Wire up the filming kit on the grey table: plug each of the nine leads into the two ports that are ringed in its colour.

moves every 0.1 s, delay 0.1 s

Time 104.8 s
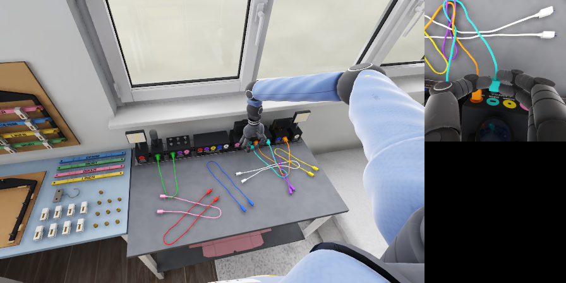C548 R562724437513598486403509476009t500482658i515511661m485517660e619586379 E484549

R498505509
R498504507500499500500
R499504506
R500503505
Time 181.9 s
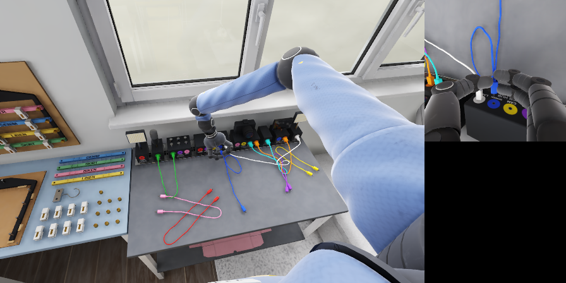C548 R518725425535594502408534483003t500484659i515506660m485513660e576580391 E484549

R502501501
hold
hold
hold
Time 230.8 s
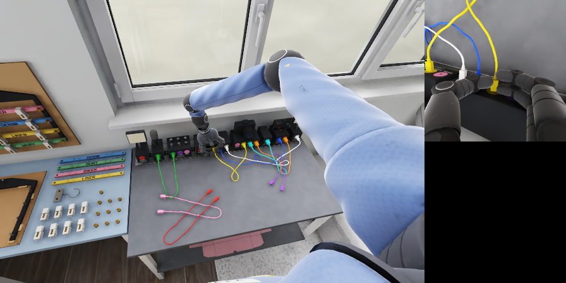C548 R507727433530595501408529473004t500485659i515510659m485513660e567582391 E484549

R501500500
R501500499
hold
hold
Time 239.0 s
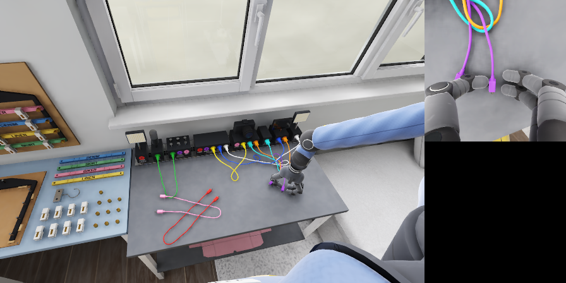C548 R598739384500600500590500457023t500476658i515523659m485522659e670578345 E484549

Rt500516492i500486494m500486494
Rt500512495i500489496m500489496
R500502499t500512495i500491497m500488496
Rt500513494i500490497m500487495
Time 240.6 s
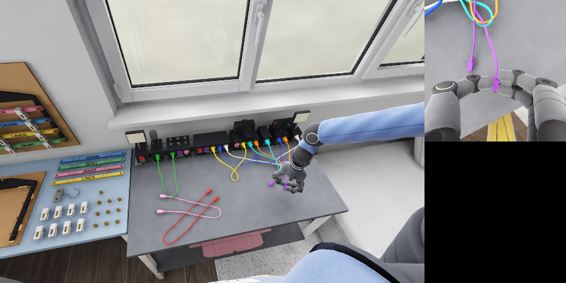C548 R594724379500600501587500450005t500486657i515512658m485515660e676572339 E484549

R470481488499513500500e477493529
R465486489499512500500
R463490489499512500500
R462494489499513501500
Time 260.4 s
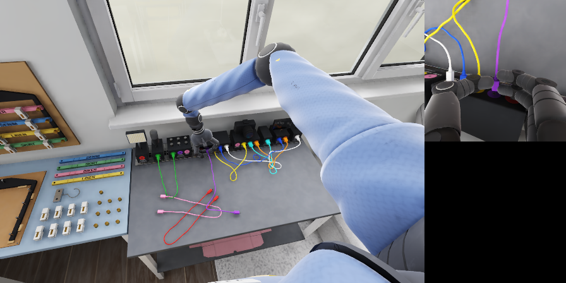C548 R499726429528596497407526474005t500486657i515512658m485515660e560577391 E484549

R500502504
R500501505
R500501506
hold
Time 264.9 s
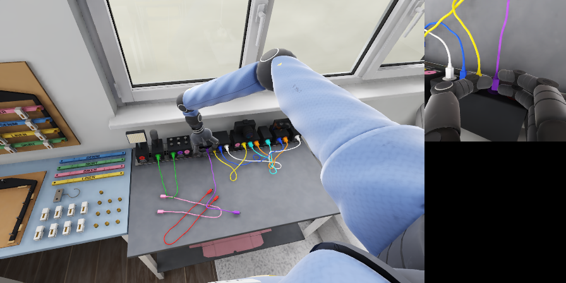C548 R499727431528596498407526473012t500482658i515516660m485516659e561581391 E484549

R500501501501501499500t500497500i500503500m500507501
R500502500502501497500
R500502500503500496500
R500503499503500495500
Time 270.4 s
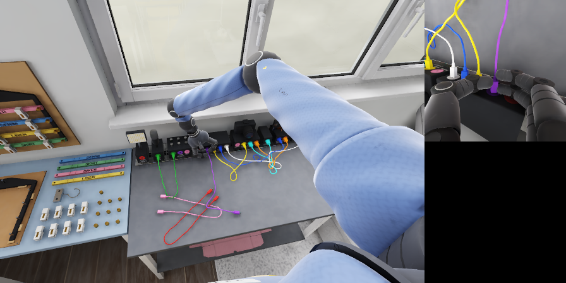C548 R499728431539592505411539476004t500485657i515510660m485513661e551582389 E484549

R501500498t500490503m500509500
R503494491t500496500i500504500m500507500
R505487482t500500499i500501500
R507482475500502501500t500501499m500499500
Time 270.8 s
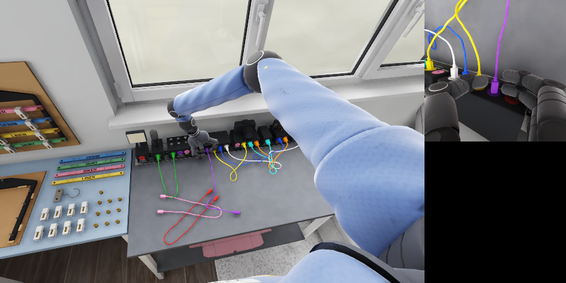C548 R499727429539592505411539476026t500475659i515523660m485524660e553581390 E484549

R509482471500506501500t500501500e485487501
R511484469499513503500e490490501
R512486469499520505500e492488502
R517490463500527506500e503487502
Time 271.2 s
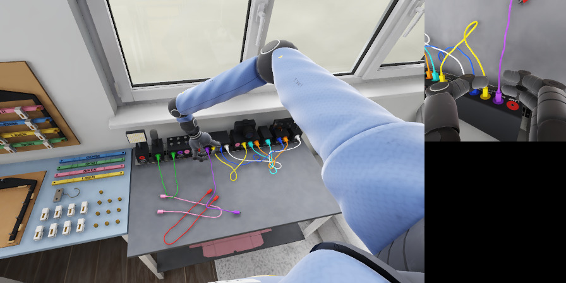C548 R501719419538592504409538482025t500476658i515523660m485523660e563575392 E484549

R522494456500531507500e516495501
R526496452501534508500e531505498
R527499451502534508500e535510495
R527503452503533507500e531511494
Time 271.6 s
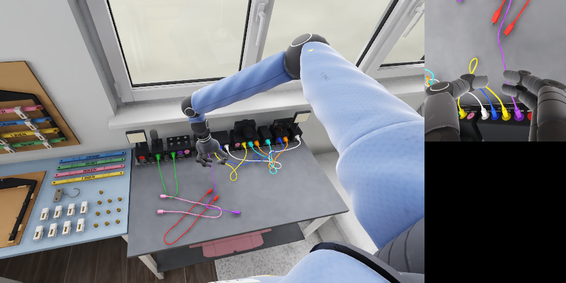C548 R509714400526596491407528524025t500476658i515523660m485523660e584572391 E484549

R526506451503533507500e530514492
R525508451504533506500e532523488
R525510452505533506500
R526514452505533505500
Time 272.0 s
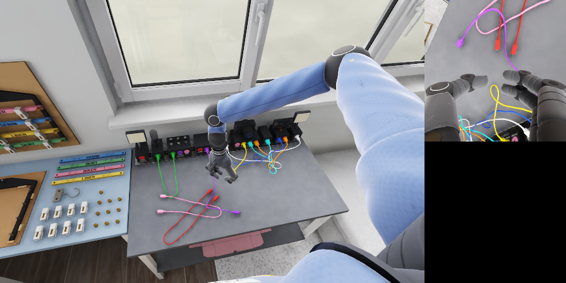C548 R518715380512599488426517566025t500476659i515523660m485523660e611579384 E484549

R525515453506532505500
R522516454506531504500e504519493
R520515457506529503500e495516498
R516512466505523501500e484516504
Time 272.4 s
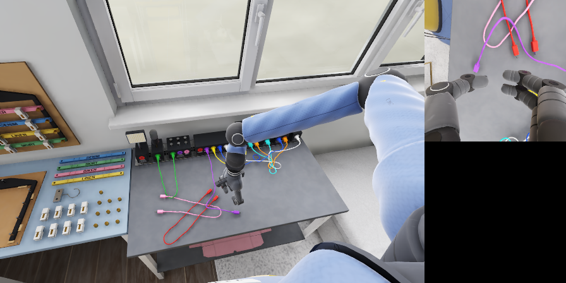C548 R526720363503600494459507591025t500476659i515523660m485523660e632588373 E484549

R513510474504517501500e477514508
R507507486502510501500e469510514
R503504495
hold
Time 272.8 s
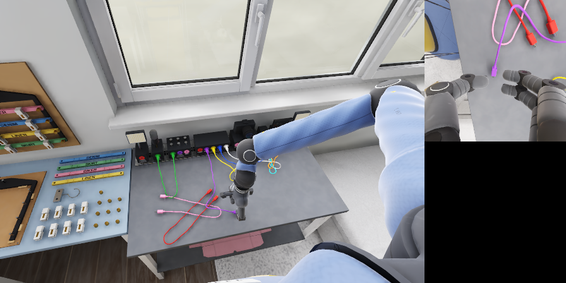C548 R532724351500600501489499599025t500476659i515523660m485523660e639592368 E484549

hold
R499515498499500500500
R497528497499501500500
R496535497499502500500
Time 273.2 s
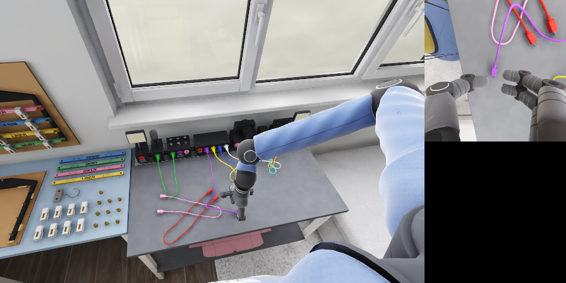C548 R532725350500600501490499600025t500476659i515523660m485523660e639593368 E484549

R496532499
R499526498e457516517
R501518499
R501511499
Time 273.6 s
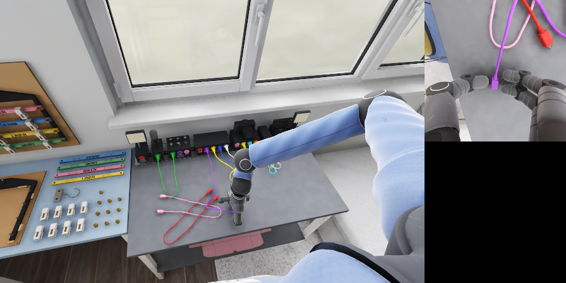C548 R531737350501600500492500600025t500476659i515523660m485523660e634600367 E484549

hold
Ri500500501
hold
R501504499499500501500
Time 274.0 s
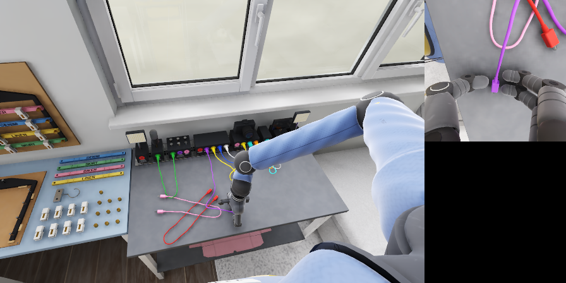C548 R531739350500600500492500600024t500476658i515523659m485523660e634601367 E484549

R501501499499500507500m500500501
R501497498499500514500t500499501
R503497498499500518500
R503499498499500518500
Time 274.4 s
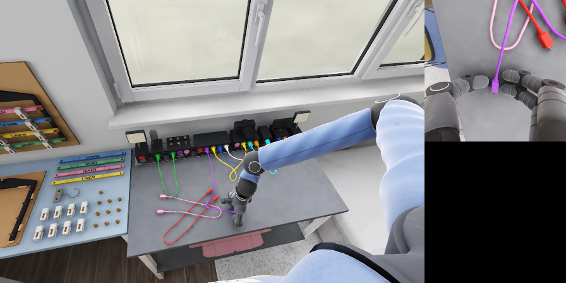C548 R531738349489599500492499600024t500476659i515523660m485523660e642600362 E484549

R502503500499500513500
R501506500
R499506500
hold
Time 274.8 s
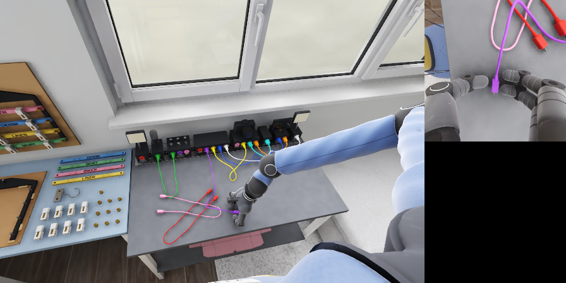C548 R530738350475597500492498600024t500476659i515523660m485521659e654599354 E484549

Rm500502502
hold
Rt500505500i500496500m500498503
Ri500495500m500497502
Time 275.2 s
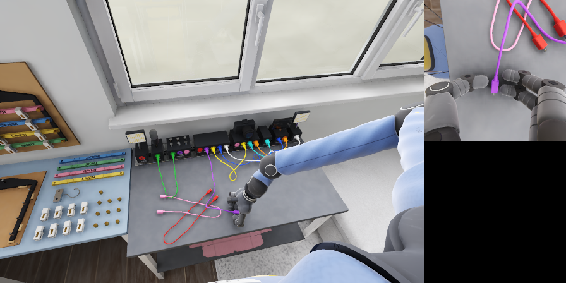C548 R530738350475597500492498600024t500476659i515523660m485521658e654599353 E484549

Rt500505500i500495500
Rt500504500i500495500m500496501
Rt500503500i500495500
Rt500503500i500495500m500497502
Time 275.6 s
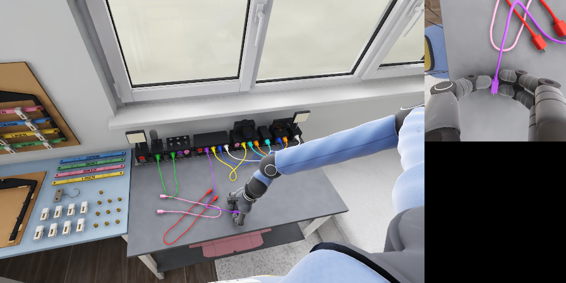C548 R530738350475597500492498600012t500482659i515516660m485517658e654599353 E484549

Rt500504500i500495500m500497502
Rt500499500i500495500m500497502
Rt500500499i500499499m500501501
Rt500509494i500493495m500495498
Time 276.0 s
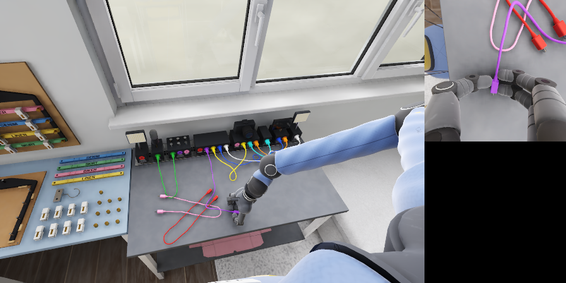C548 R530738350475597500492498600008t500482660i515512661m485514659e654599353 E484549

Rt500517489i500487492m500489494
Rt500521486i500483490m500484492
Ri500484491
Rt500519488m500485493
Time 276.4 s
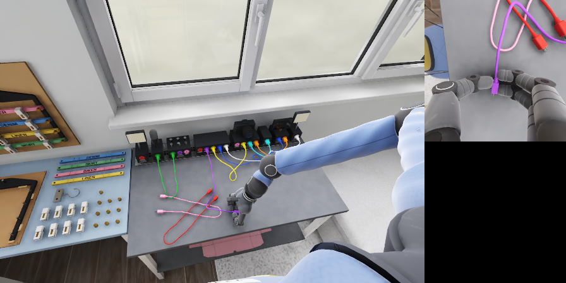C548 R530738350475597500492498600005t500485657i515511659m485514658e654599353 E484549

hold
hold
R502492498e476498520
R502479498e479491521
R501469499500496500500e479486523
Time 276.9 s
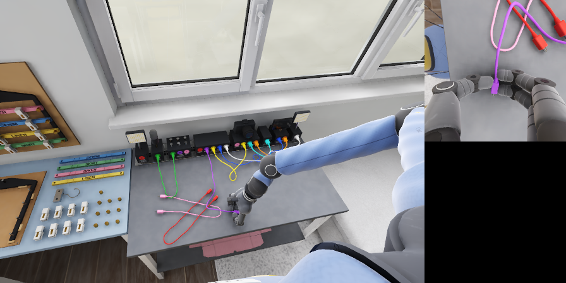C548 R530737350475597500492498600004t500486658i515511659m485514658e655598353 E484549

R500465500501490499500
R495459505503483498500
R488456510504477498500
R475463520504474499500e442481550
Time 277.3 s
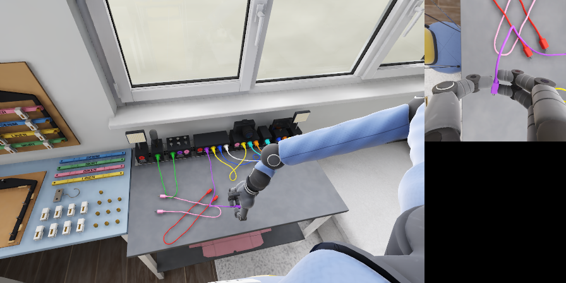C548 R529722351476597499479495598004t500486658i515511659m485514658e657589355 E484549

R465475529504473499500e425484558
R456486535505472499500
R454494536505472499500
R452497537505472501500
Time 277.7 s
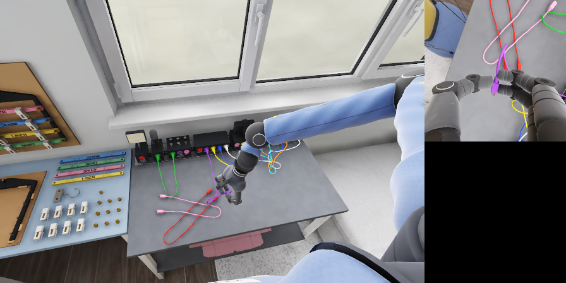C548 R516709361478598498444489582004t500486658i515511659m485514658e645582367 E484549

R454500536505473502500e415494544
R454503536505473502500e414494541
R455507536505473502500e415496536
R455511536505473503500e417498531
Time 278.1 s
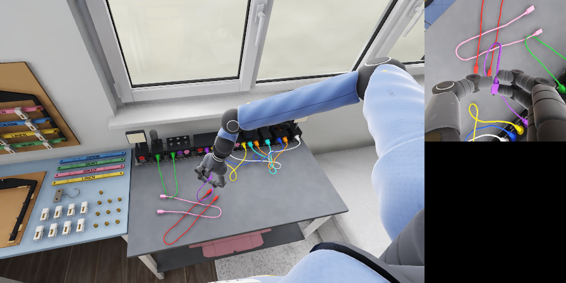C548 R496708376478597496417483553004t500486658i515511659m485514658e625581378 E484549

R456513536505473504500e417499527
R457515537504473505500e418501523
R459515538504473505500e419503519
R465518538504475505500e420502516
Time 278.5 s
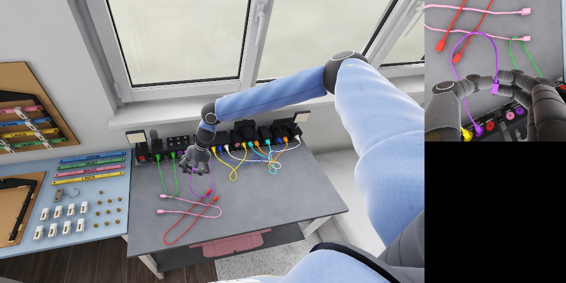C548 R478713391475597493404476515004t500486658i515511659m485514658e605581386 E484549

R470521538503476505500
R480521535502482504500
R490520529502488503500
R496517524
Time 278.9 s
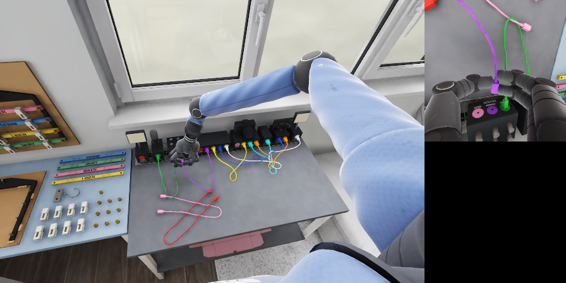C548 R465720406473595487406471482004t500486658i515511659m485514658e588583389 E484549

R498515519
R499510510
R500505503
hold
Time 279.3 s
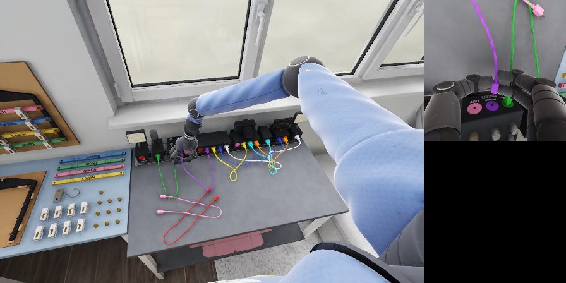C548 R463726414472595487407469477004t500486658i515511659m485514658e582586389 E484549

hold
R501502505500499501500
R499503511e459498503
R498504513500498501500
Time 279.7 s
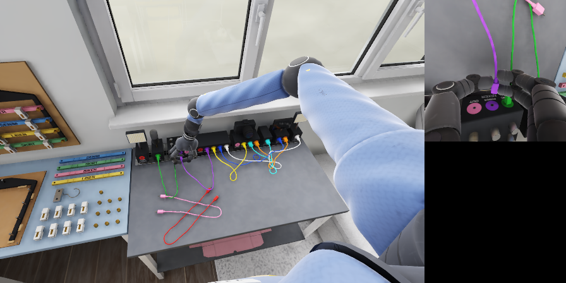C548 R463726414472595488407469477004t500486658i515511659m485514658e582586389 E484549

R497503513500499501500
R499504509500499501500
R500503507
R501503505
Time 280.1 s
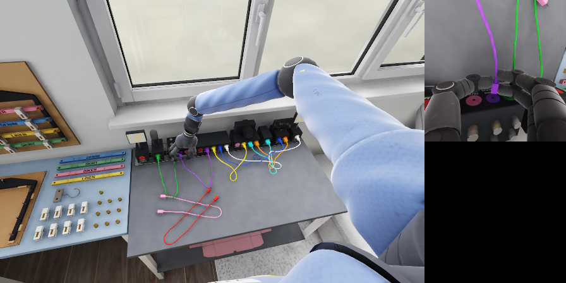C548 R461727420470595487409468475004t500486658i515511659m485514658e578587389 E484549

R500502505
R500502504
R500502505
R500503506
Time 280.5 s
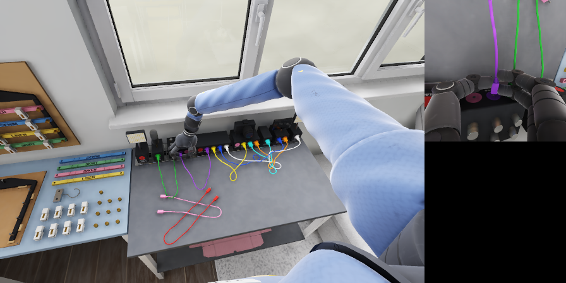C548 R461728421470595487409468475004t500486658i515511659m485514658e577587389 E484549

R500502506
R500502506
hold
hold
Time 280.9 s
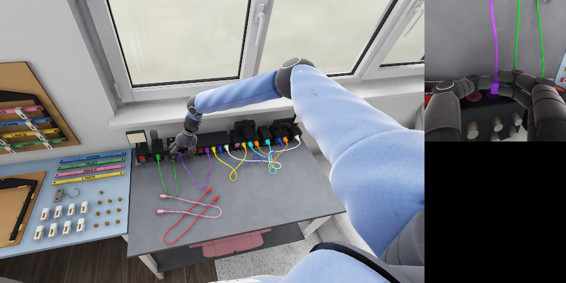C548 R461728422470595487409468475004t500486657i515511659m485513658e576587390 E484549

R502502499
R503501495499500500500
R503502494494499499500
R503502495490498498500
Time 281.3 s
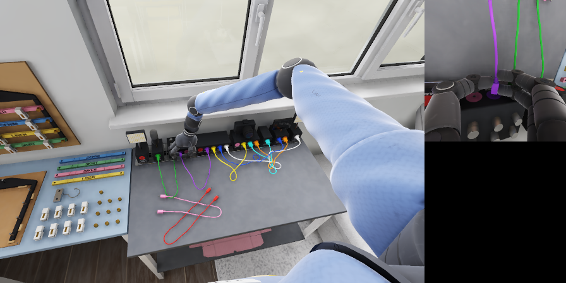C548 R461728422470595488409468475004t500486658i515511659m485514658e578587389 E484549

R502502499492498498500
R501503502
R500503503
R500504504
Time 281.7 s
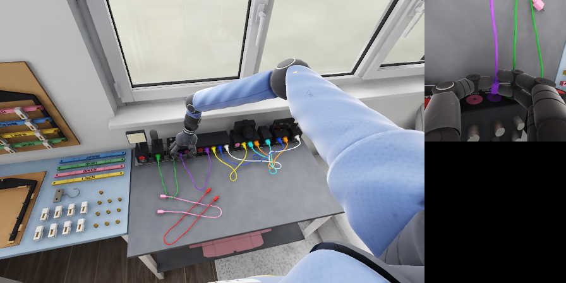C548 R462728420472594478409467476004t500486658i515511659m485513658e573588389 E484549

R500504505
R499504506
R499503507
hold
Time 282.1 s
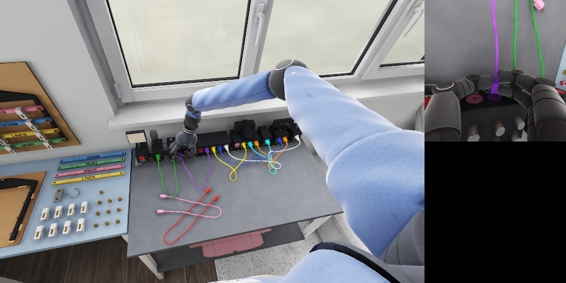C548 R461728422472593478409467476004t500486658i515511659m485513658e571588390 E484549

R499503507
hold
hold
R501502502
R502501497501500499500e470494502
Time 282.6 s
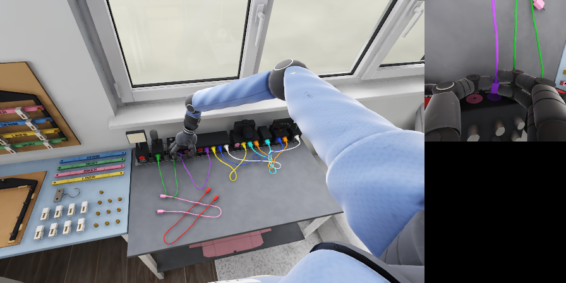C548 R461728422472594479409467476004t500486658i515511659m485513658e571589390 E484549

R502501496504501500500e479493502
R501500496507502502500
R500500498506501502500
R500501500
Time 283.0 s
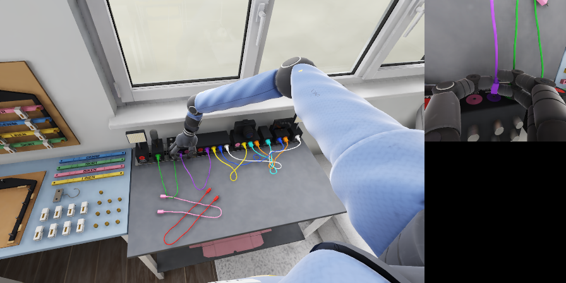C548 R462727420470594486409468476004t500486658i515511659m485514658e577587389 E484549

R499502503
R500503504
R500502504
R501502505
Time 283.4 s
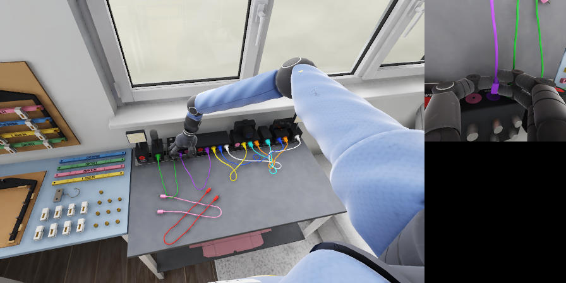C548 R461728421470595487409468475004t500486658i515511659m485514658e577587389 E484549

R500502507
R500502507
R500501507
hold
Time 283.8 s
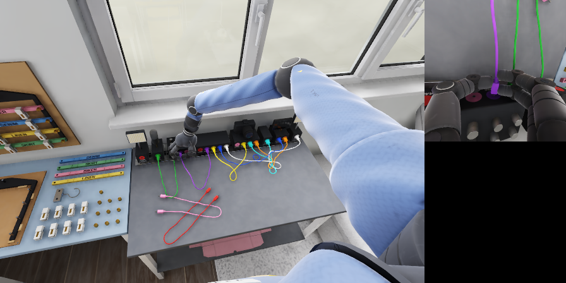C548 R461727422470595487409468475004t500486657i515511659m485513658e576587390 E484549

hold
R500502508
R499502511
R499501513
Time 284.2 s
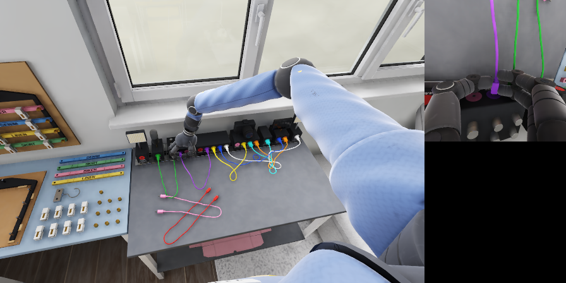C548 R461728423470595487409468475004t500486657i515511660m485513658e576587390 E484549

R499501515
R498501515498500500500
R499500513496500499500
R500500509498501500500
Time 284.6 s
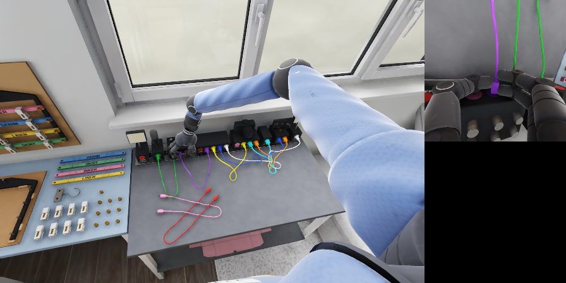C548 R460728424470594486409468475004t500486658i515511660m485513657e574588390 E484549

R500501506501501500500
R501501506502500500500
hold
hold
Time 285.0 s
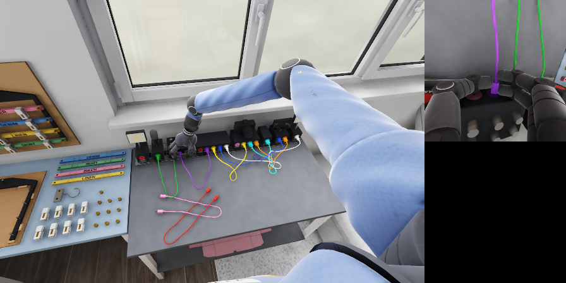C548 R461728423470595488409468475004t500486658i515511660m485514658e576588390 E484549

R500500508
R499500510
R499501511503500501500
R499503512506500501500
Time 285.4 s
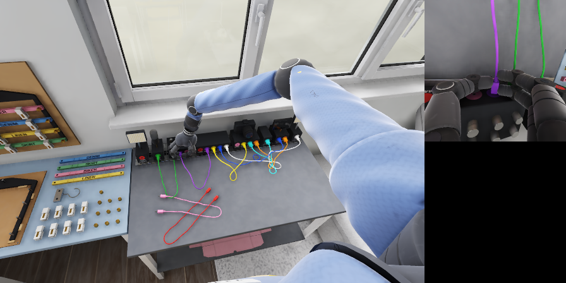C548 R460728424470595488409468475004t500486658i515511660m485513658e576588390 E484549

R500503512507500501500
R499503511507500501500e472495502
Re467495503
R499502511500500500500
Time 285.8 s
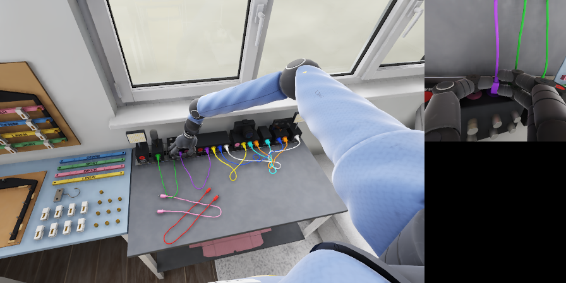C548 R460728425468595498410468471004t500486658i515511660m485513658e580588390 E484549

R499501511494500499500
R499499511489500497500
R499498512486500496500
R499497512485500496500
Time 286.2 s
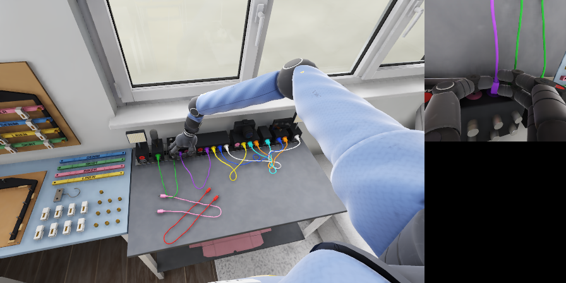C548 R460728424469594489409467474004t500486658i515511660m485513657e578588390 E484549

R499496513487501496500
R499496514491501497500t500520487i500483489
R499498514498501498500
R499500513504502499500
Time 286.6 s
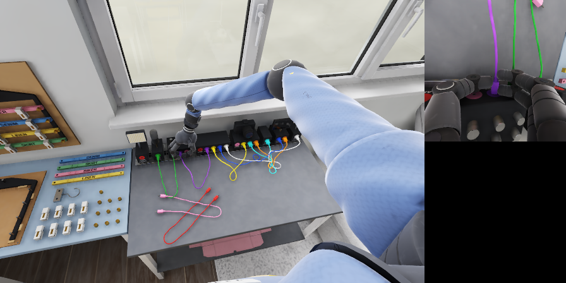C548 R460727424471593478409466476004t500485658i515511661m485514658e570589390 E484549

R500501509506503499500
R501501506505503500500
R500501506
hold
